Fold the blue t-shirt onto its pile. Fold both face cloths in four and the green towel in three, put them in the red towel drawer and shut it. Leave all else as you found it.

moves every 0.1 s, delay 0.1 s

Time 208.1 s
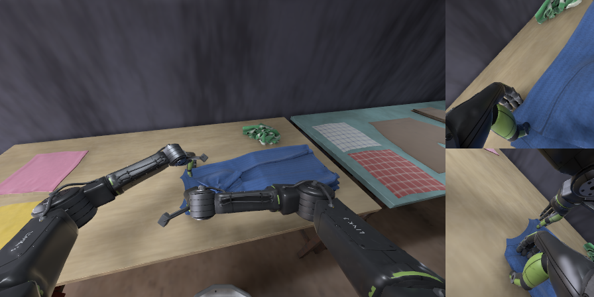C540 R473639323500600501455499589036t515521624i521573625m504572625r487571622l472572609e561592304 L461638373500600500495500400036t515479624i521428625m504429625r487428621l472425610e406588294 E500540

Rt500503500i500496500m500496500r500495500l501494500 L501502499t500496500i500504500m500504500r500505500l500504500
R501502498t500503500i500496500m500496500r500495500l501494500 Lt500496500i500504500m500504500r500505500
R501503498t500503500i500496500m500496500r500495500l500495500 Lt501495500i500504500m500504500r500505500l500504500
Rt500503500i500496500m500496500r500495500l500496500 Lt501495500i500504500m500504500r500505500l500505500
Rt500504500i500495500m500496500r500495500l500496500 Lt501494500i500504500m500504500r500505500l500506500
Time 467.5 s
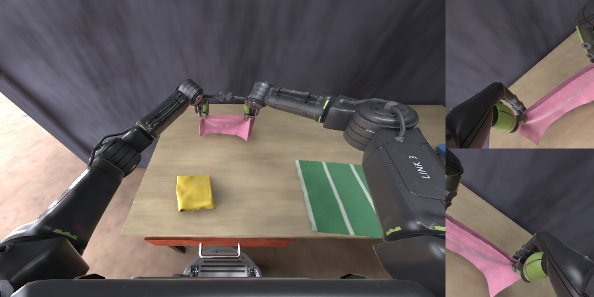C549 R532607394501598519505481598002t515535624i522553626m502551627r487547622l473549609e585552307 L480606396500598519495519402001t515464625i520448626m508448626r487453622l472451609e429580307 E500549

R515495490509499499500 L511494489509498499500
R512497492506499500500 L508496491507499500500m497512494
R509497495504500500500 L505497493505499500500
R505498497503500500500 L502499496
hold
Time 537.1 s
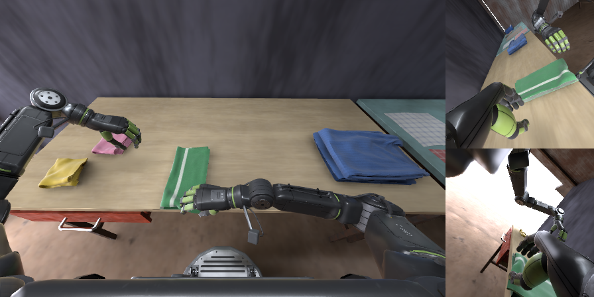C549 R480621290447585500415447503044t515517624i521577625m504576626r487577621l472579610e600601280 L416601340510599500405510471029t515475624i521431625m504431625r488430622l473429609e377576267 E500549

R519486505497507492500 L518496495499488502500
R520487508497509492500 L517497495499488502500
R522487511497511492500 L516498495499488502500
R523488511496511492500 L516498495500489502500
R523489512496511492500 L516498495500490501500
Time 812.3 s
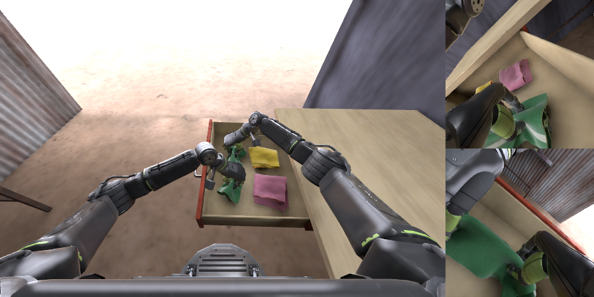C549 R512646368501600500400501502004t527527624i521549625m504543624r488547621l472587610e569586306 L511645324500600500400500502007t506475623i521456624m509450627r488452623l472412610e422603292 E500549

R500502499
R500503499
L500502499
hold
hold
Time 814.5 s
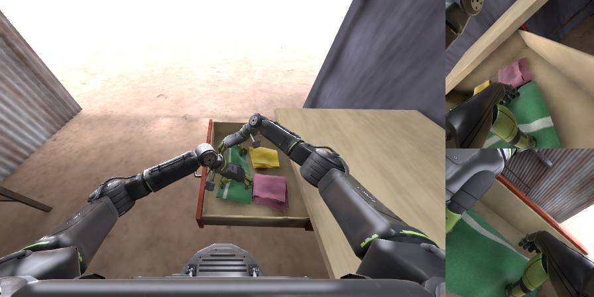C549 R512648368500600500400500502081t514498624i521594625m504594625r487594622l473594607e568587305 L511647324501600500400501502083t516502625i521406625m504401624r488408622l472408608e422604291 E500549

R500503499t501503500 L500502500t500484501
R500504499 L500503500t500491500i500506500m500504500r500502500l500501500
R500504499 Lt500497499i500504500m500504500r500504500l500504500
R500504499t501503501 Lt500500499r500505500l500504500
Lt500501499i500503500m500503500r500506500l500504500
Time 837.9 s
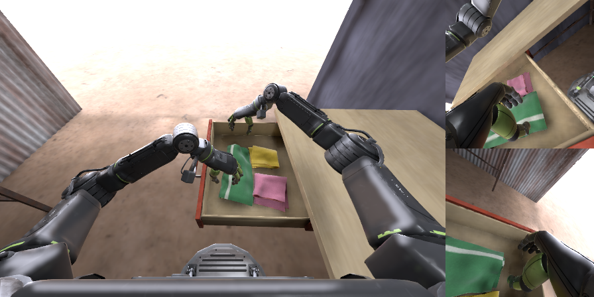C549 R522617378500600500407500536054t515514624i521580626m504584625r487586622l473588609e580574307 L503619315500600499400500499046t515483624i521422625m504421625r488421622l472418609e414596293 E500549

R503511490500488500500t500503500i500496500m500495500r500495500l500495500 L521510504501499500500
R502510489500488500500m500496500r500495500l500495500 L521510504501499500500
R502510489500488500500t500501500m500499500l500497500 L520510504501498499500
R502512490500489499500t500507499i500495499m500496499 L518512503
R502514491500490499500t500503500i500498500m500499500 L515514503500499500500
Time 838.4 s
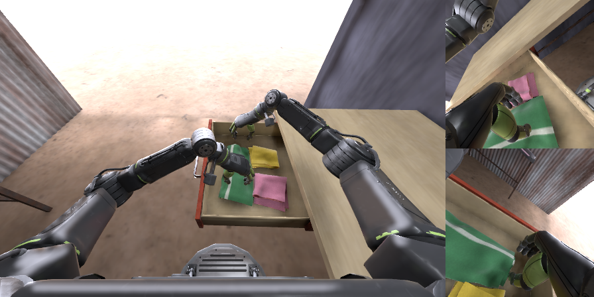C549 R523625373500600500401500512041t515519624i521574625m504576625r487577622l473579609e580577306 L515627318500600500400500497048t515485624i521422625m504421625r488421622l472418609e423599295 E500549

R501517492500490500500t500499500i500501500 L512517502
R501519494500492500500 L509519502
R500518495500493500500 L506518501
R500515495500494500500 L504515500
R500511496500496500500 L503511500
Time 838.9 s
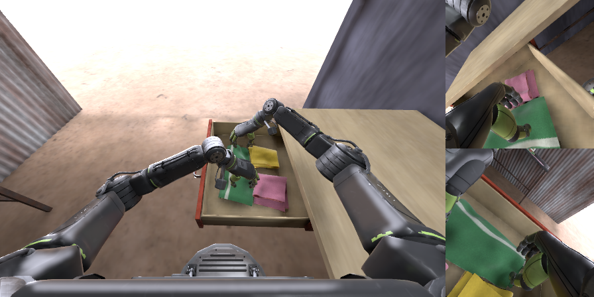C549 R524634370500600500400500499045t515517624i521577625m504576625r487577622l473579609e576581305 L519636319500600500400500497048t515485624i521422625m504421625r488421622l472418609e427602294 E500549

R500507497500497500500 L502508500
R500503498
L500500500
hold
hold
R499504499 L499503499
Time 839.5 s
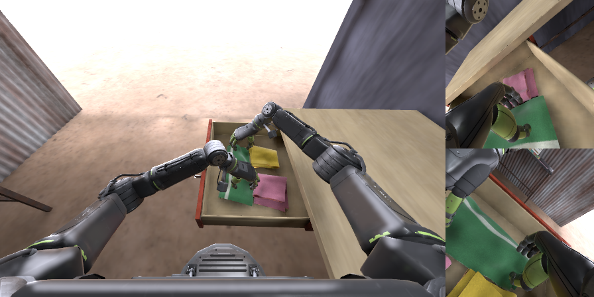C549 R524637370500600500400500496045t515517624i521577625m504576625r487577622l473579609e575582305 L519638320500600500400500497048t515485624i521422625m504421625r488421622l472418609e428603293 E500549

R499509499 L499507499
R498511499 L498509499
R498511500 L498509499
R498512499 L499509499
R498511499 L499509499
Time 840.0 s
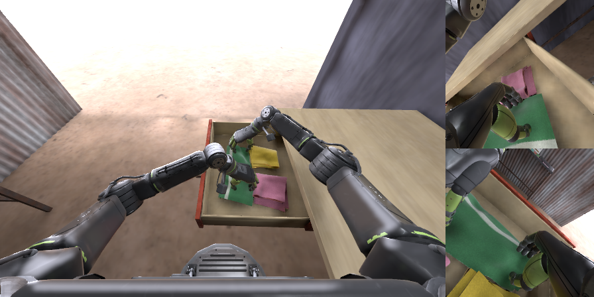C549 R524642370500600500400500497045t515517624i521577625m504576625r487577622l473579609e573585305 L519642320500600500400500497048t515485624i521422625m504421625r488421622l472418609e428605292 E500549

R498511499500500499500 L499509499
R498510499 L499508499
R499506499 L499505499
Rm500501500 L499501500501500499500
hold
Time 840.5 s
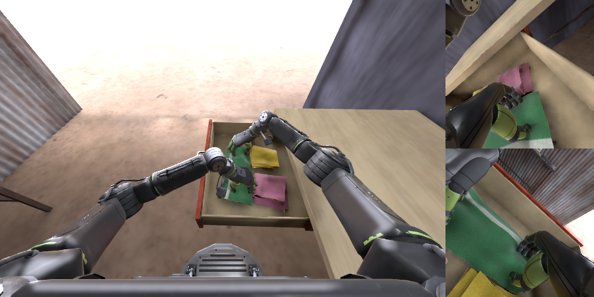C549 R523647370500600500400500496044t515517624i521576625m504576625r487577622l473579609e570586306 L519647320500600500400500497048t515485624i521422625m504421625r488421622l472418609e427606290 E500549

hold
R500502499i500501500 L500499499t499501500
L500501499
R500503499r500501500 L500503499
Rm500502501 L500503499
R500503499i500502501 L500503500
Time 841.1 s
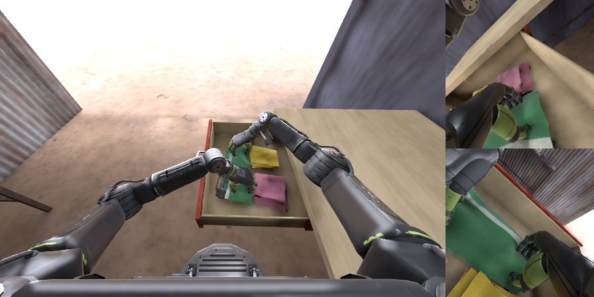C549 R523647370500600500400500496044t515517624i521576625m504576625r488577621l473579609e570586306 L519648320500600501400500497048t515485624i521422625m504421625r488421622l472418609e427607290 E500549

R500504499 L500504500
R500504499 L500504499
Rm499502501
R500504499 L499503500t501500501
hold
Ri501502500 L499503500
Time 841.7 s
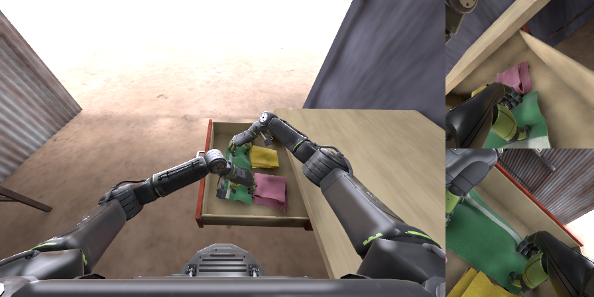C549 R523647370499600500400499496045t515517624i521576626m504576625r488577621l473579609e569586306 L519648320500600501400500497049t515486625i521422625m504421625r488421622l472418609e428607290 E500549

Lt501499500
R500505499
hold
Ri500502500
hold
Lt501499500
Rt500505500i500496500m500496500r500495500l500495500 Lt501495500i500505500m500505500r500505500l500505500
Rm500495500 L499504499t500495500
R501504499i500496500m500495500r500495500l500495500 Li500505500m500505500r500505500l500505500
Rt500504500i500496500m500495500r500495500l500495500 Lt500495500i500505500m500505500r500505500l500505500
R503505499i500496500m500496500r500495500l500495500 Lt500495500i500505500m500505500r500505500l500505500
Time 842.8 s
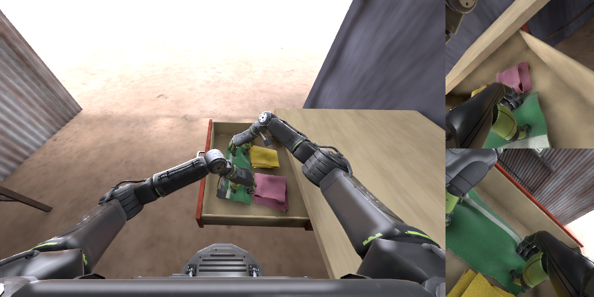C549 R522647370499600500400499496036t515521624i521572625m504571625r488572621l472574609e569586306 L519648320500600501400500497042t515484625i521427625m504427625r488426622l472424609e428607290 E500549

Rt500504500i500496500m500496500r500496500l500495500 L499504500i500506500m500505500r500505500l500505500
Rt500504500i500496500m500496500r500496500l500495500 Lt500495500i500506500m500505500r500505500l500505500
Rt500504500i500496500m500496500r500496500l500495500 Lt500495500i500506500m500505500r500505500l500505500
Rt500505500i500496500m500496500r500496500l500495500 Lt500494500i500506500m500505500r500505500l500505500
Rt500505500i500496500m500496500r500496500l500495500 Lt500494500i500507500m500505500r500505500l501505500
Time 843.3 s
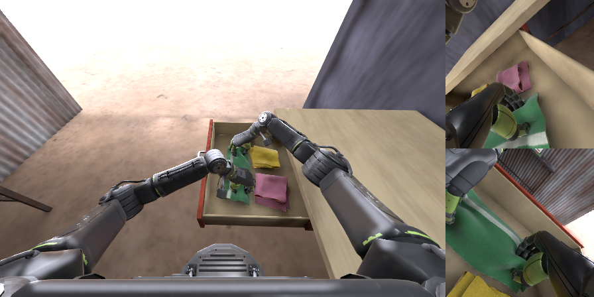C549 R522648370499600500400499496026t515525625i521567625m504566625r488566621l472565609e569586306 L519648320500600501400500497029t515480625i521435626m504435626r488435622l472433609e428607291 E500549

R503506499t500505500i500496500m500496500r500496500l500495500 Lt500493500i500507500m500506500r500506500l501505500
Rt499506500i500498500m500496500r500496500l500495500 L499503500t500493500i500508500m500506500r500506500l500505500
R503505499t499506499i500501500m500501500r500495500l500495500 Lt500498499i500509499m500506499r500506500l500505500
Rt499507499r500495500l500495500 L499504500t500498499i500510498m500506499r500506499l500505500
Rt500507499r500495500l501495500 Li500510498m500506499r500506499l500505500
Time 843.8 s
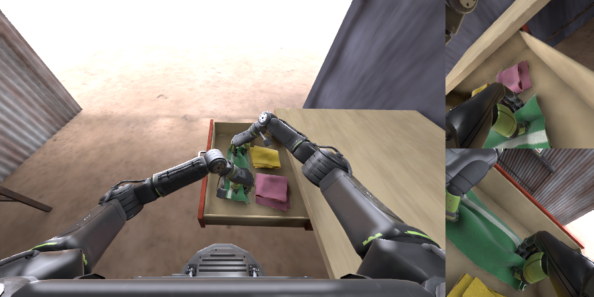C549 R522648370499600500400499496021t515529625i521566625m504564625r488561622l472557609e569586306 L519648320500600501400500497021t515479625i521443627m504442626r488442622l472440609e428607291 E500549

Rr500495500l501495500 Li500504499m500506500r500506500l500505500
Rt500506499r500494500l500495500 Lm500506500r500505500l500505500
Rt500503499r500502499l499499500 Lm500506499r500506500l500505500
Rt501515495i500493498m500497499r500504499l500511500 L498505499m500507499r500506499l500505500
Rt502527489i500487496m500494498 Lt500488499i499507498m500504498
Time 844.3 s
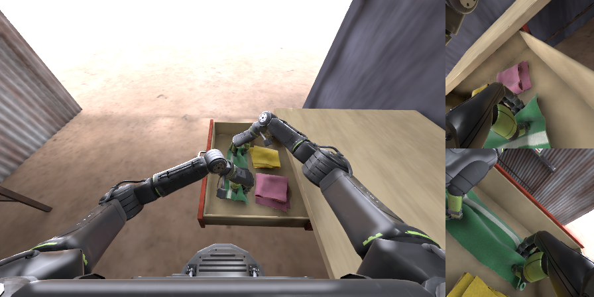C549 R523648370499600500400499496019t516532625i521567625m504565625r488558622l472552609e569586306 L519648320501600501400501497019t515480625i521445626m504447627r487449623l472448609e428607290 E500549

Rt503533484i499482494m500492497 Lt502475494i499513495m500507496
R501505499t503528486i499484495 Lt503463488i498520492m501510494
L498504500t504460486i498521491m501512494
hold
Lt504462485i497520490m502513494
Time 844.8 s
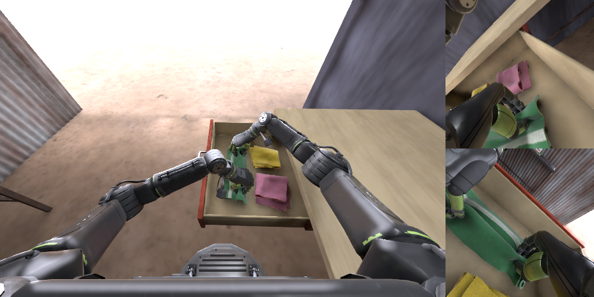C549 R523648370500600500400500496009t516541622i521564624m504564624r488560621l472563609e569586306 L519648320500600501400500497010t514475624i521449626m502449626r487451622l472451609e428607290 E500549

Lt505461485i497522489m503513494
hold
Lt504460485i497521490
hold
hold
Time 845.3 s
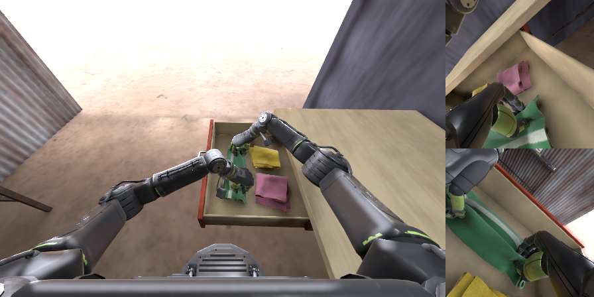C549 R523648370500600500400500496009t516541622i521564624m504564624r488560621l472563609e569586306 L519648321501600501400501497010t516475625i522450626m507449627r487451622l472451609e428607290 E500549

hold
hold
L499504498
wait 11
R502504499 L499503499
R502502499 L499500499
R503499499 L500497499499500500500
R504497499500501499500m500492497 L501494499
R505494499 L502490499499500500500
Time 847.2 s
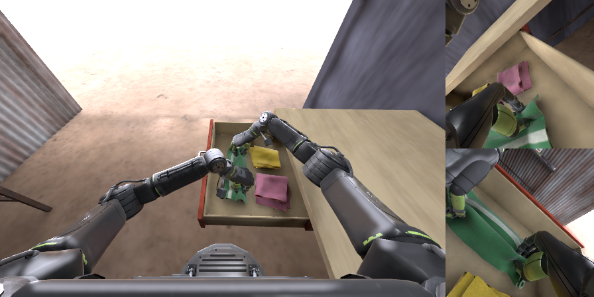C549 R523647370500600500400500497008t516541622i521565625m504564624r488561621l472563609e571586305 L519647320500600500400500497009t516474625i521450626m507449627r487451622l472451609e428607290 E500549

R505491498i500484495r500499500 L503488499499500501500
R506489498500501500500 L505488499500500502500
R507489499500501502500 L508489498500501503500
R509490499500501503500l500499500 L510490498500501504500
R509492499500501503500 L510491499500501504500
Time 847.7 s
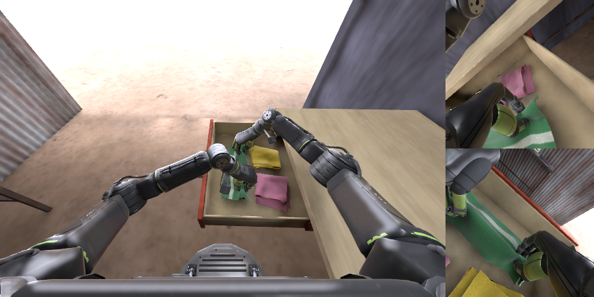C549 R527642369498600500400498498008t516541622i521564625m504564624r488561622l472563609e576585304 L522642320496600499400496498009t516474625i521450626m507449627r487452622l472451609e433604294 E500549

R509493499500501502500m500491498 L511493499500501504500
R510495499500501501500 L511495498
R511497499 L512496498501501502500t503460484
R511498499500501500500t503526487i499484494r500499500 L512498499
R510498499 L511498499500501501500
